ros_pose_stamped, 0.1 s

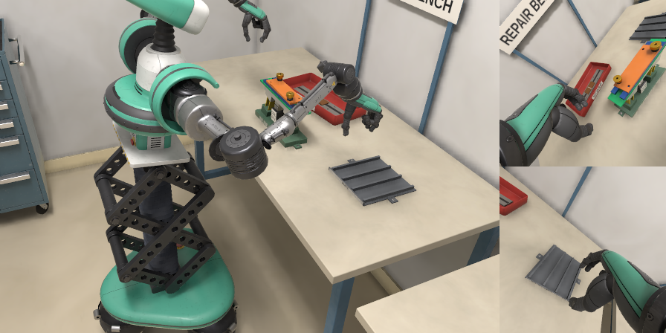R 490 -410 1074, 1 0 -100, 100 -1 1, 65, tips 15 6 125, 24 86 126, 6 87 125, -10 40 66, -21 39 59. L 451 205 1133, 0 0 -100, -92 40 0, 36, tips 15 -21 124, 24 -72 125, 6 -72 125, -9 -41 65, -21 -39 59. Base. Camera -279 -1309 1750, 35 73 -58, 91 -41 2
right_pose: {position: {x: 0.4904, y: -0.4101, z: 1.0741}, orientation: {x: 0.711, y: 0.703, z: 0.002, w: 0.004}}
right_gripper: {position: 0.0650}
right_thumb: {thumb_x: 0.0154, thumb_y: 0.0064, thumb_z: 0.1245}
right_index: {index_x: 0.0237, index_y: 0.0862, index_z: 0.1256}
right_middle: {middle_x: 0.0063, middle_y: 0.0867, middle_z: 0.1254}
right_ring: {ring_x: -0.0097, ring_y: 0.0401, ring_z: 0.0663}
right_little: {little_x: -0.0214, little_y: 0.0394, little_z: 0.0591}
left_pose: {position: {x: 0.4508, y: 0.2046, z: 1.1325}, orientation: {x: -0.550, y: 0.835, z: 0.002, w: 0.001}}
left_gripper: {position: 0.0356}
left_thumb: {thumb_x: 0.0148, thumb_y: -0.0213, thumb_z: 0.1245}
left_index: {index_x: 0.0236, index_y: -0.0718, index_z: 0.1254}
left_middle: {middle_x: 0.0060, middle_y: -0.0719, middle_z: 0.1252}
left_ring: {ring_x: -0.0095, ring_y: -0.0406, ring_z: 0.0655}
left_little: {little_x: -0.0213, little_y: -0.0390, little_z: 0.0594}
base: {forward: 0.0000, left: 0.0000, turn_left: 0.000}

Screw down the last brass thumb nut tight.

right_pose: {position: {x: 0.4905, y: -0.4100, z: 1.0740}, orientation: {x: 0.711, y: 0.703, z: 0.002, w: 0.004}}
right_gripper: {position: 0.0656}
right_thumb: {thumb_x: 0.0155, thumb_y: 0.0058, thumb_z: 0.1245}
right_index: {index_x: 0.0237, index_y: 0.0864, index_z: 0.1256}
right_middle: {middle_x: 0.0063, middle_y: 0.0868, middle_z: 0.1254}
right_ring: {ring_x: -0.0097, ring_y: 0.0401, ring_z: 0.0664}
right_little: {little_x: -0.0214, little_y: 0.0395, little_z: 0.0584}
left_pose: {position: {x: 0.4521, y: 0.2417, z: 1.1286}, orientation: {x: -0.617, y: 0.787, z: 0.002, w: 0.003}}
left_gripper: {position: 0.0350}
left_thumb: {thumb_x: 0.0155, thumb_y: -0.0215, thumb_z: 0.1245}
left_index: {index_x: 0.0236, index_y: -0.0719, index_z: 0.1254}
left_middle: {middle_x: 0.0055, middle_y: -0.0711, middle_z: 0.1251}
left_ring: {ring_x: -0.0095, ring_y: -0.0404, ring_z: 0.0653}
left_little: {little_x: -0.0209, little_y: -0.0391, little_z: 0.0591}
